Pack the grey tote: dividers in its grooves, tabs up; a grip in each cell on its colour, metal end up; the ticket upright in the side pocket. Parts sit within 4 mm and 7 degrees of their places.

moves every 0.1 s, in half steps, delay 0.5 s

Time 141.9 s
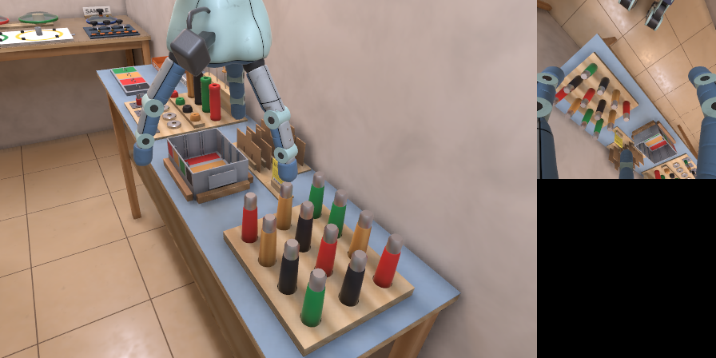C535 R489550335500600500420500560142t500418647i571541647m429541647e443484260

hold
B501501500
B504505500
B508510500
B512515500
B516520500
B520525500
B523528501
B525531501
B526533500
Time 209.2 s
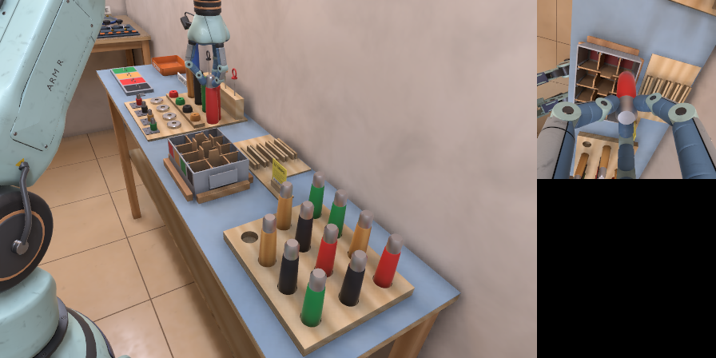C535 R466583469500600499596500527018t500483646i515508646m485508646e442509385

R500524500503500501500
R499552498
R499576498
R500586500
R500580500
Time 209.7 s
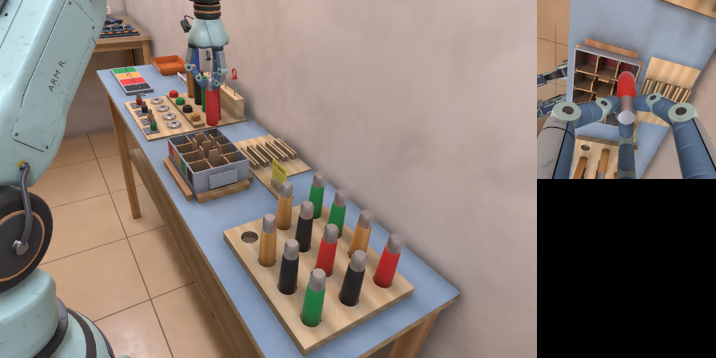C535 R466585469500600500596500527018t500483646i515508646m485508646e442510386

R500566500
R500538500
R499520498t500513493i482489489m517491490
R500508500t500505498i494496497m506497497
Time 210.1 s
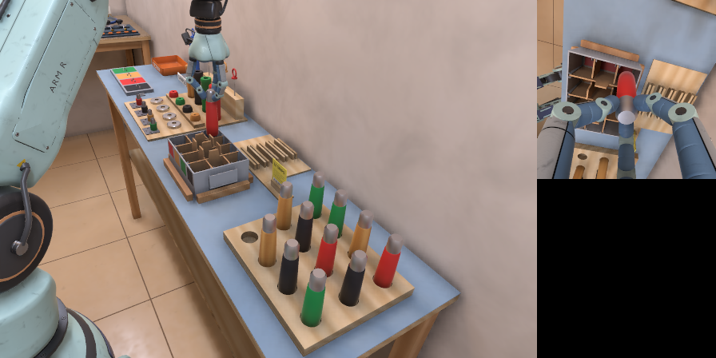C535 R466594469500600501596500527018t500483646i515508646m485508646e443511387

R500502500t500499500i501500500m499501500
Rt500497500i503502500m497502500
R500500500t500496500i503502500m497502500
hold
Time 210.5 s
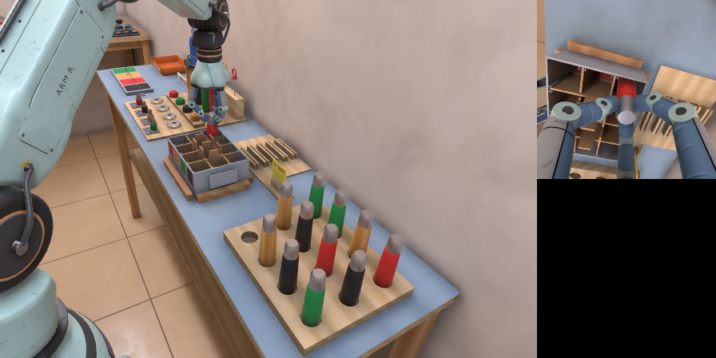C535 R466608469500600501596500527018t500483646i515508646m485508646e444515390

Rt500499500i503501500
Rt500499500i502501500m499501500
Rm499501500
Rt500498500
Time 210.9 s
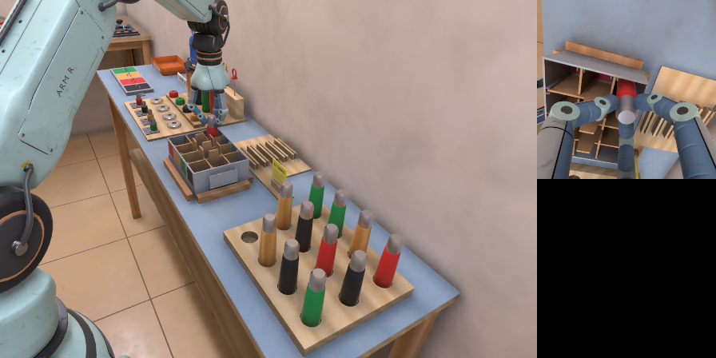C535 R466609469500600501596500527022t500481646i517509647m483509646e444515390

Rt500499501
hold
Rm499500500
R500498500
R500484500
R502468495
R515452476
R529446451
R543454429
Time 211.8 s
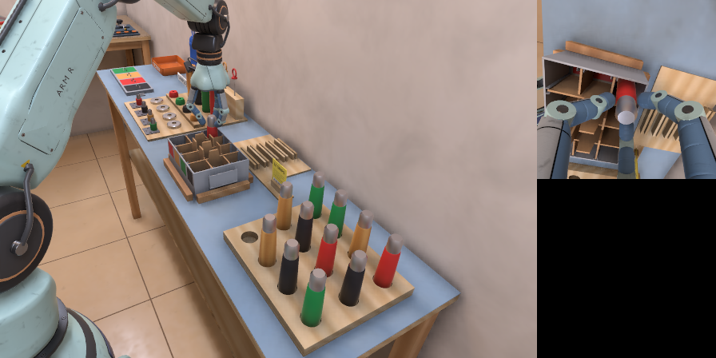C535 R466609469500600501596500527030t500477647i520511647m480511646e444515390

R549472417
R552486413
R553492411
R553498411
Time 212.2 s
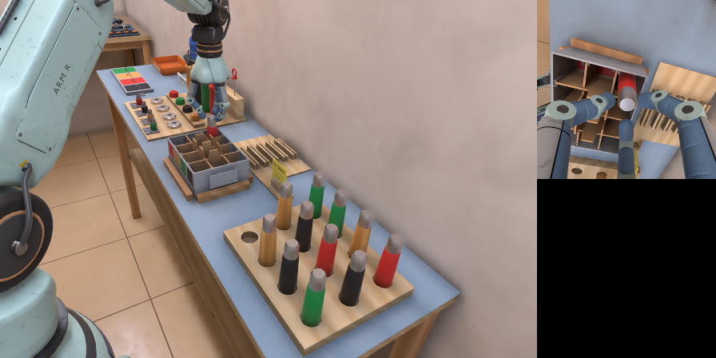C535 R467603467500600501596500527030t500477647i520511647m480511646e444512387

R553500411
R553502411
R551504412
R551504412
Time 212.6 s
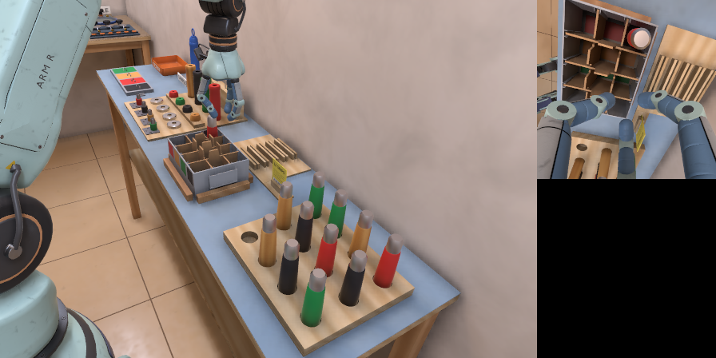C535 R478596451500600501596500527030t500477647i520511647m480511646e445502375

R553504411
R553504411
R555506410497500499500
R555504410
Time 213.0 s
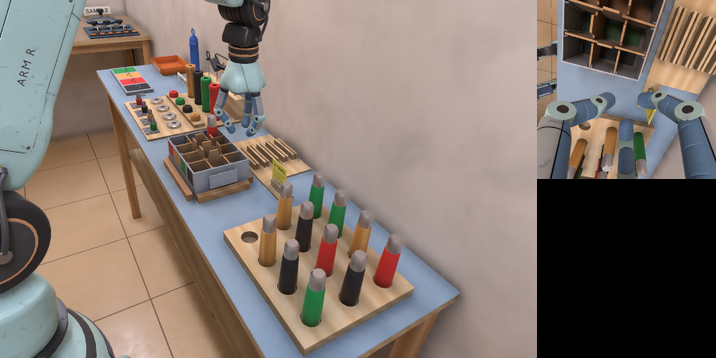C535 R490596431499600501596500527030t500477647i520511647m480511646e446497364

R551504412
R551504412
R553504411
R553506411
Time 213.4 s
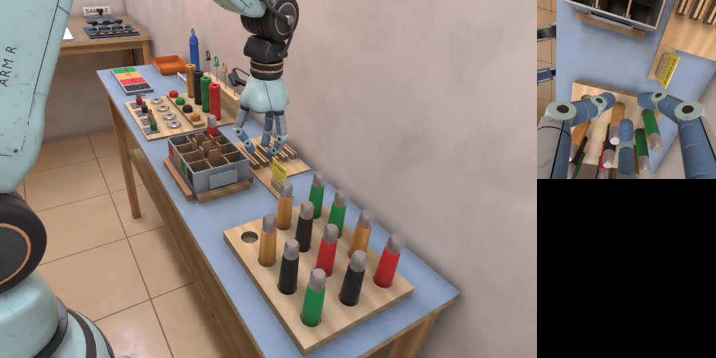C535 R501597412499600501596500527030t500477647i520511647m480511646e447494357

R552506413
R551506416
R548508419497500499500
R534510441
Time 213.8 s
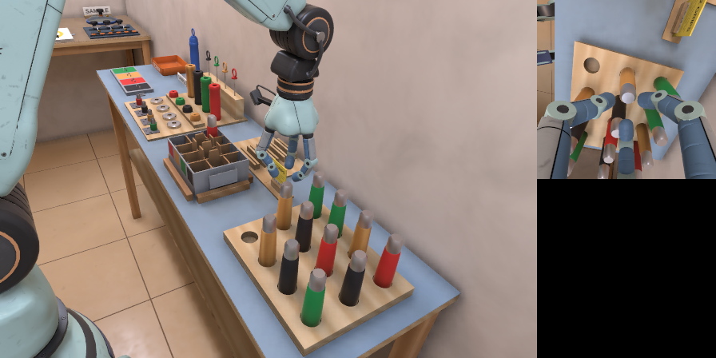C535 R514598393500600501596500527030t500477647i520511647m480511646e449493352

R520512467
R510508486
hold
hold
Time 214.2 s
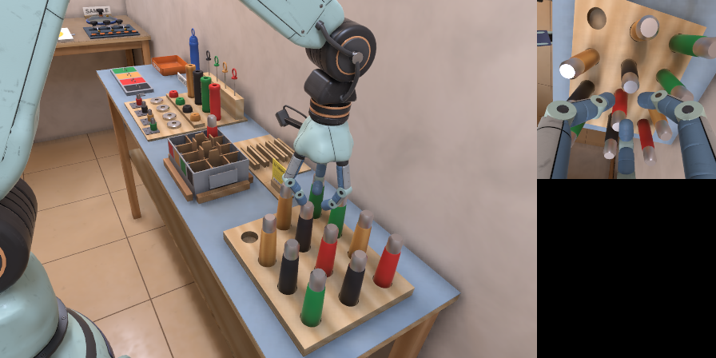C535 R525599374499600501596500527030t500477647i520511647m479511646e454493348

hold
R498520501
R498538501t500506500i495498500m504498501
R501538502
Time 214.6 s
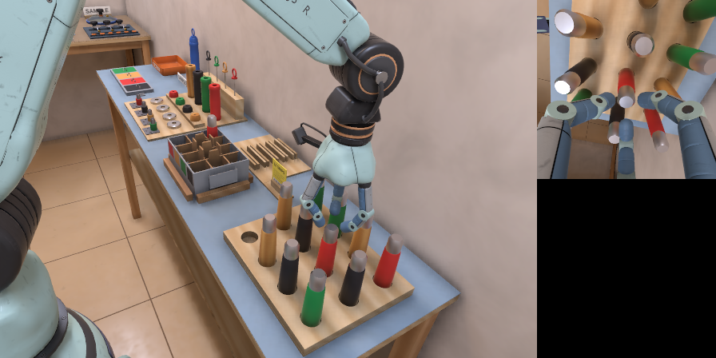C535 R531601365500600500596500527030t500477647i520511647m479511646e457495346

R500526500t500506500i495498500m504498500
R500514500t500504500i495497500m505497500
Rt500505498i495497497m506497497
Rt500511494i486491492m515492492
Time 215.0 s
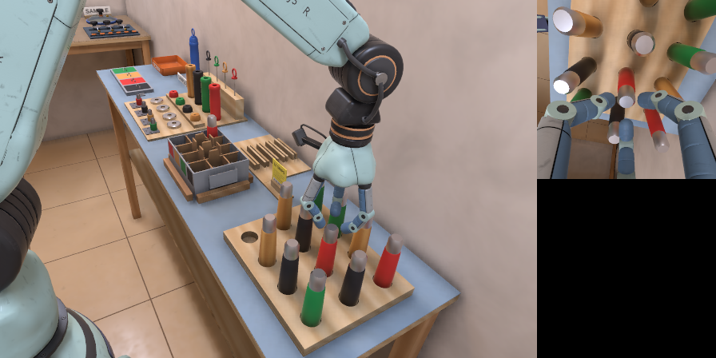C535 R530603365500600500596500527030t500477647i520511647m479511646e458495347

Rt500518490i479487486m522488486
Rt500517491i479488487m521488487
Rt500517490i477487485m522487486
R500496500t500518490m523487485
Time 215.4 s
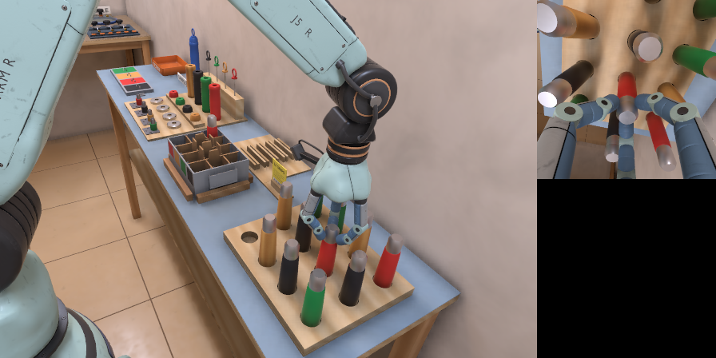C535 R530609365500600500596500527021t500483647i516510647m483510647e461496348

R500484500
R500466500t500517491i477486485
R498438501
R495414504
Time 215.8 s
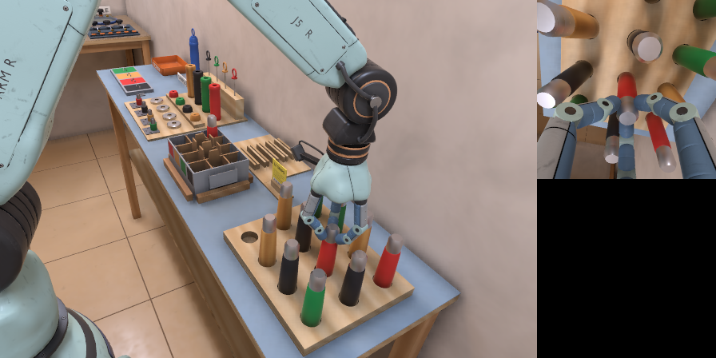C535 R531609365500600500596500527018t500484646i515509646m485509646e461497348

R491400512
R486402520
R478404533
R469412545
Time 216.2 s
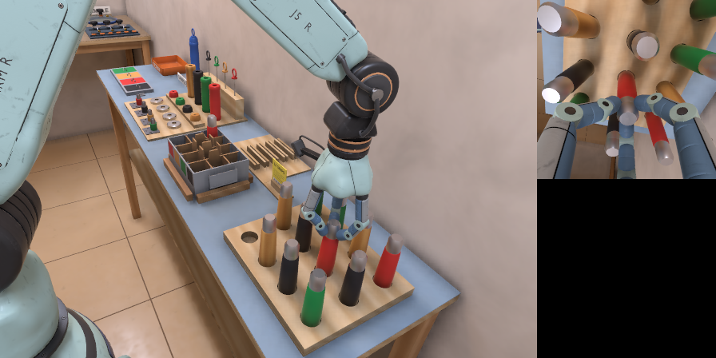C535 R531605365500600500596500527018t500485646i515509646m485509646e459496347

R459430557
R450446569
R445468577
R441484583
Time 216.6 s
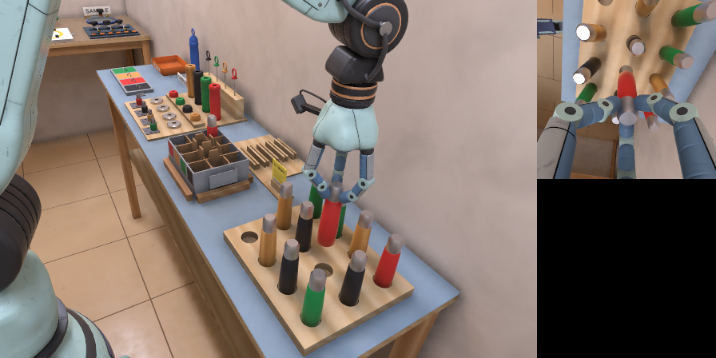C535 R529586367500600500596500527018t500485646i515509646m485509646e450491345

R439500584
R441510583
R439516586
R439518586
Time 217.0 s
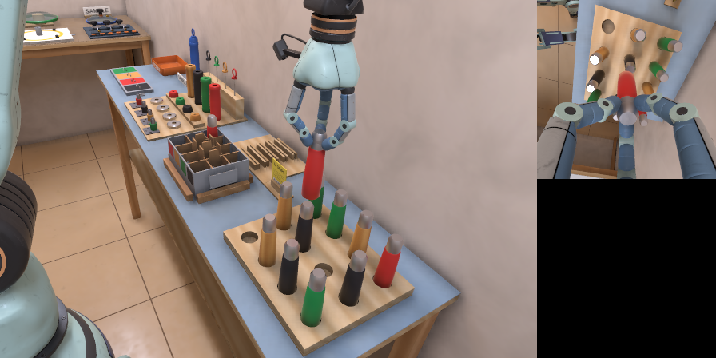C535 R520570379500600499596500527018t500485646i515509646m485509646e442488344

R441518583
R441518583
R441518583
R441518583
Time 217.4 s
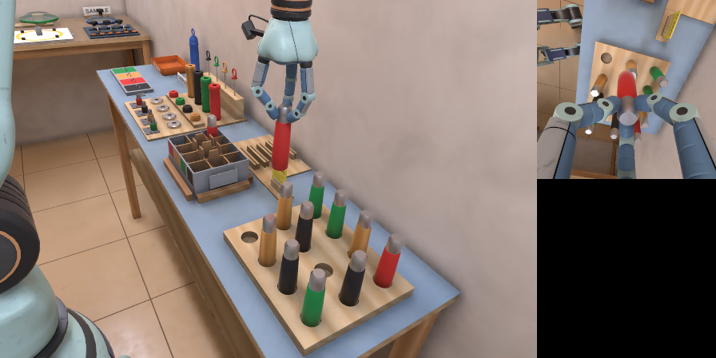C535 R507569397501600499596500527018t500485646i515509646m485509646e438488346

R441518583
R441516583
R439518586
R439518584
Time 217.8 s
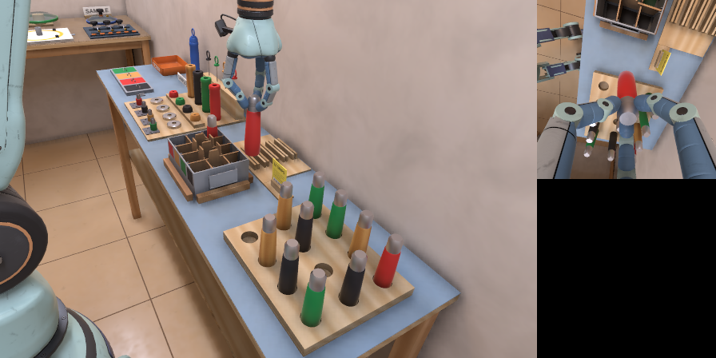C535 R493572415501600499596500527018t500485646i515509646m485509646e439489350

R441518583
R442518580
R442520582
R446520575
